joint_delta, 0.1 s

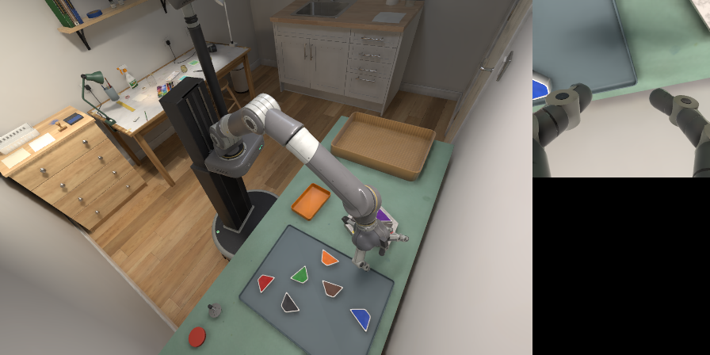R joints 23 47 6 73 -20 47 -88, 778 -261 122, 31 -13 -94, 48 88 4, 56, tips 0 -41 176, 30 125 157, 0 39 178, -30 124 157. Torso joints 720. Base. Camera 693 -658 987, -38 53 -76, 89 42 -15

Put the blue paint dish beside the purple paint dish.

R544528514454493516428501t500499500i500500500m500500500r500500500 B500500500
